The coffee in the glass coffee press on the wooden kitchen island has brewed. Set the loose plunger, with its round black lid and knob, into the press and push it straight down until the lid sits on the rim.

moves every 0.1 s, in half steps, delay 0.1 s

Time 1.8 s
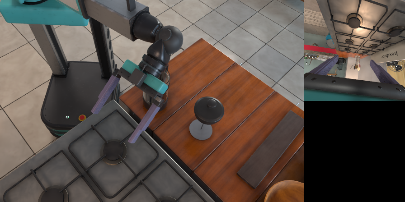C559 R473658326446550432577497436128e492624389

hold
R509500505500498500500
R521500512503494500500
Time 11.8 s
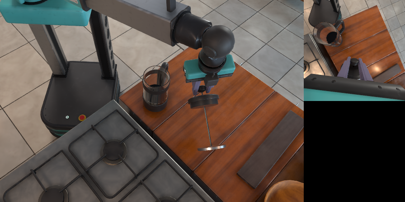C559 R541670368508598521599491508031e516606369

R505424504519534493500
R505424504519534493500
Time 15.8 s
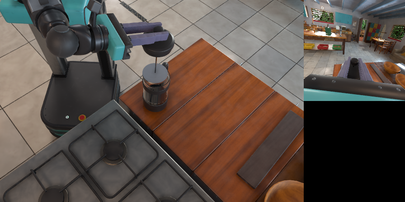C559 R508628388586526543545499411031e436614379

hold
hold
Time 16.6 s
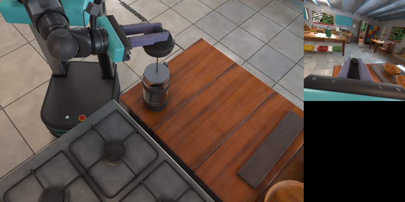C559 R508629388587523543545499411031e435617379

R500516500
R500522500
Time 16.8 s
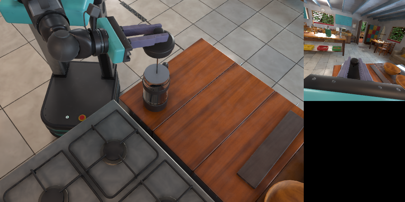C559 R508630388587523543545499411031e435618379

R500528500
R498530499
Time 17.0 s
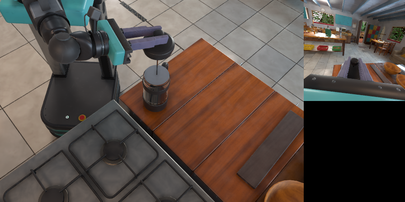C559 R508633388587523543545499411031e435621379

R498534499
R500536500
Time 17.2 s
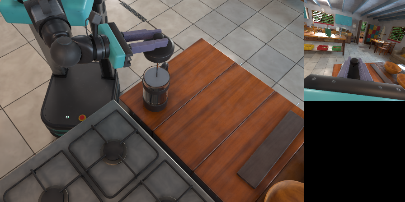C559 R508635388587523543545499411031e435622379

R500536500
R500536500
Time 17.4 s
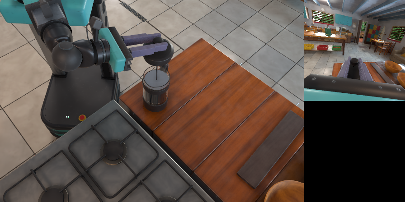C559 R508640388587523543545499411031e435627379

R500536500
R500536500
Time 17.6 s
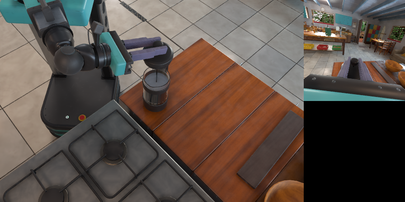C559 R508644388587523543545499411031e435630379

R500536500
R500536500
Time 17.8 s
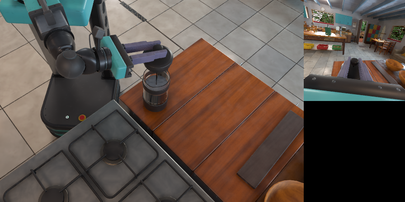C559 R508648388587523543545499411031e435633379

R500536500
R500536500
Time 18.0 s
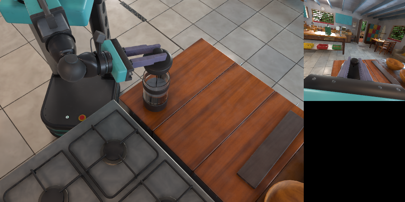C559 R508652388587523543545499411031e435636379

R498536499
R498534499
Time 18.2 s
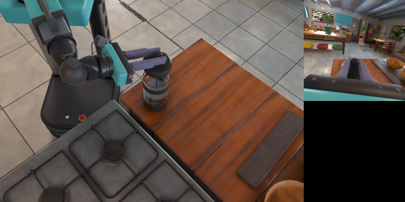C559 R508655388587523543545499411031e435640379

R500532500
R500530500
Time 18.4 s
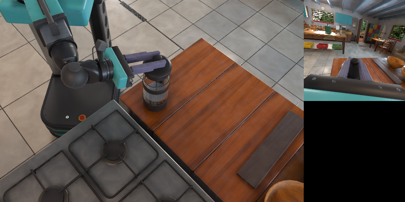C559 R508659387587523543545499411031e435642379

R500524500
R500518500
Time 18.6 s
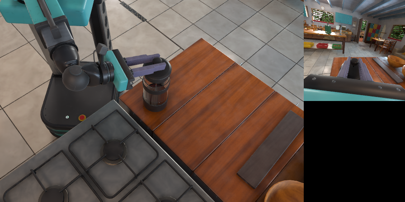C559 R508662388587523543545499411031e435645379

R500510500
R500504500
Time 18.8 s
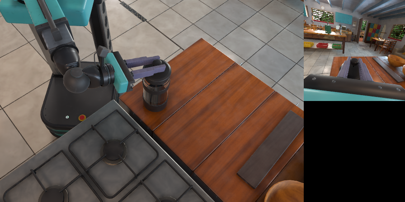C559 R508664388587523543545499411031e435646379

hold
hold
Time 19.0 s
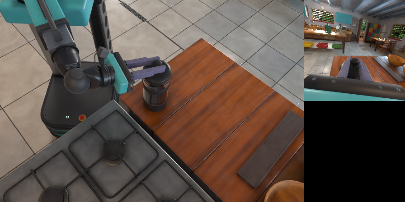C559 R508664388587523543545499411031e435646379

hold
R498504499
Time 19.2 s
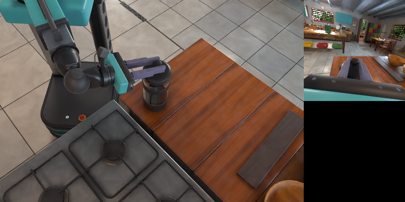C559 R508664388587523543545499411031e435646379

R497508497
R498510499
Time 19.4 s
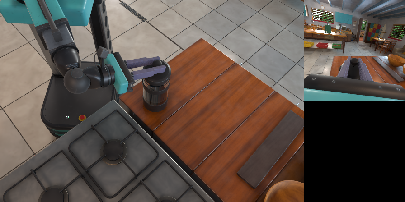C559 R508664388587523543545499411031e435646379

R500510500
R500512500
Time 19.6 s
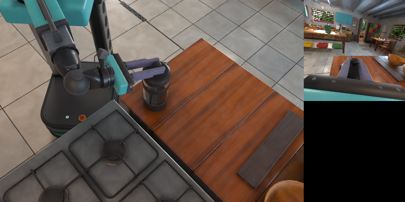C559 R508666387587523543545499411031e435647379

R498512499
R498510499
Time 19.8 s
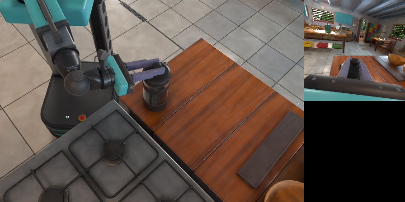C559 R508667387587523543545499411031e435649379

R500510500
R500508500
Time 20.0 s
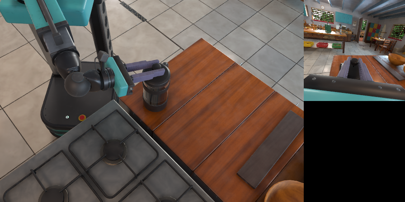C559 R508668387587523543545499411031e435650379

R500506500
R500508500
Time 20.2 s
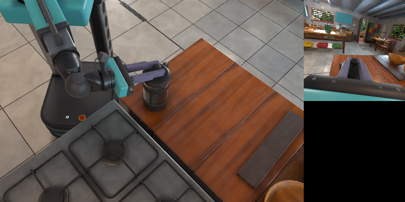C559 R508669387587523543545499411031e435650379

R500500500
hold
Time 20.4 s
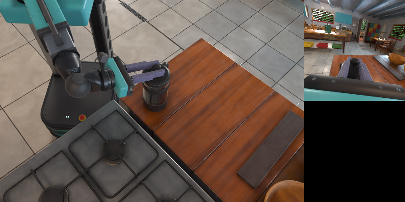C559 R508669387587522543545499411031e435650379

hold
hold
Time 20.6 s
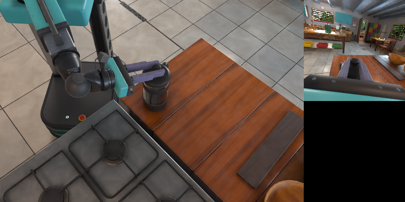C559 R508669387587523543545499411031e435650379

hold
hold
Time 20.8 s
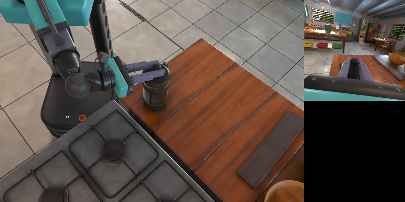C559 R508669387587523543545499411031e435650379

R500500500500500500539
hold
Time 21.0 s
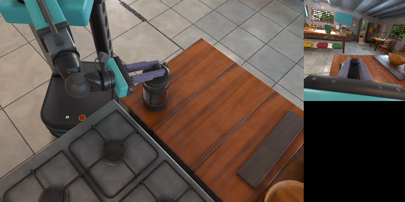C559 R508669387587523543545499411031e435650379

hold
hold
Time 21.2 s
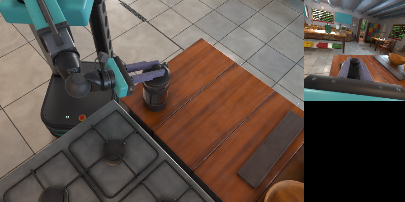C559 R508669387587523543545499411047e435650379

hold
hold
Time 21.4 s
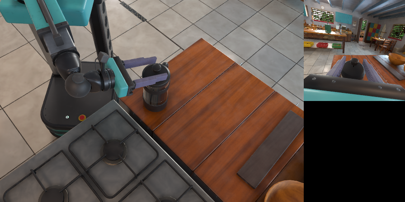C559 R508669387587523543545499411070e435650379

R498498499
R494492498
R487480494
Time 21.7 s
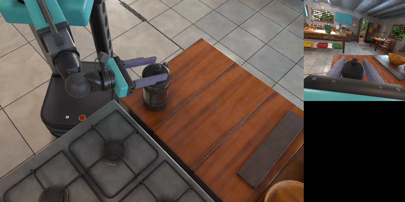C559 R508668387587523543545499411070e435649379

R475460487
R464444480
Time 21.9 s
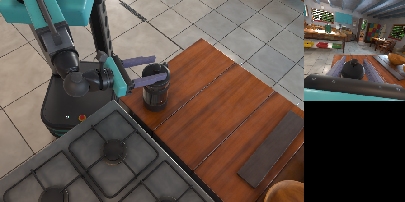C559 R506666387587523543545499411070e433646378

R461436478
R461436481
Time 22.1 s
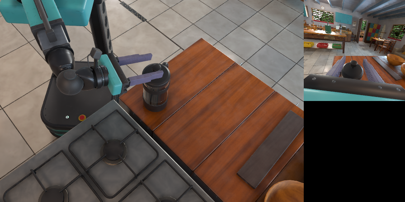C559 R502659384587523543545499411070e429641376

R467442483
R475450487
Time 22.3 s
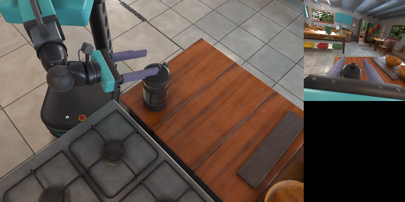C559 R498653382587523543545499411070e426635375

R482466490
R490478494
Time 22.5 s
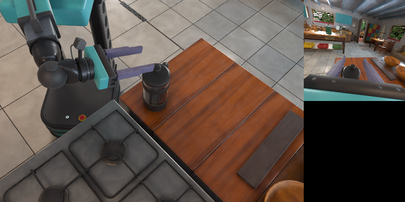C559 R495648381587523543545499411070e425632374

R494490498
hold
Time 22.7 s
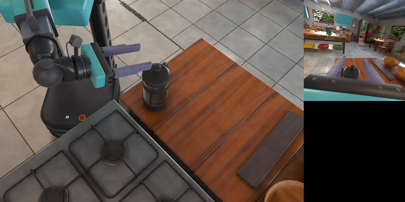C559 R495647381587523543545499411070e424631374

hold
hold
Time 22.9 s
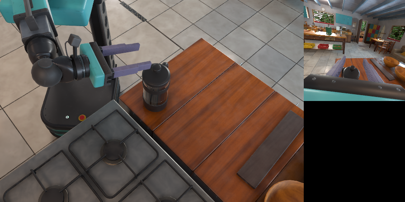C559 R494646381587523543545499411070e424631374

hold
hold
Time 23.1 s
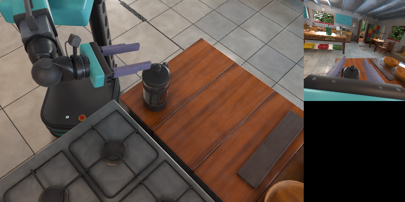C559 R494646381587523543545499411070e424631374

hold
hold
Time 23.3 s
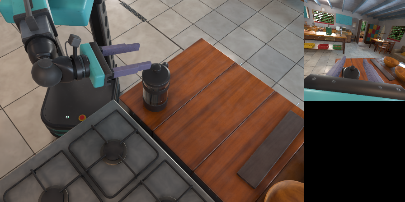C559 R494646381587523543545499411070e424631374

hold
hold
